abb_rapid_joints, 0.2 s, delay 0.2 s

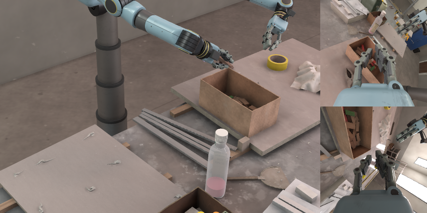R joints 67 -14 17 48 -69 -3, 666 96 347, 11 79 -60, -10 61 79, 12. L joints 60 25 16 79 -83 112, 675 333 341, 41 -82 -41, -67 -57 47, 7. Torso joints 633. Camera 1729 -1117 1254, -63 53 -57, 63 77 2
T_ROB_R: MoveAbsJ [66.6,-13.6,16.5,47.7,-69.5,-3.0], vmax, fine, tool0;
T_ROB_R: g_MoveTo 12.3;
T_ROB_L: MoveAbsJ [60.3,25.1,15.8,79.2,-83.4,111.5], vmax, fine, tool0;
T_ROB_L: g_MoveTo 7.4;
Set_torso [632.7];

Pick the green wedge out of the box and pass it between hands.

T_ROB_R: MoveAbsJ [63.5,-12.7,23.4,46.6,-73.0,-0.8], vmax, fine, tool0;
T_ROB_R: g_MoveTo 36.0;
T_ROB_L: MoveAbsJ [49.5,19.5,42.6,57.4,-91.2,111.1], vmax, fine, tool0;
T_ROB_L: g_MoveTo 32.0;
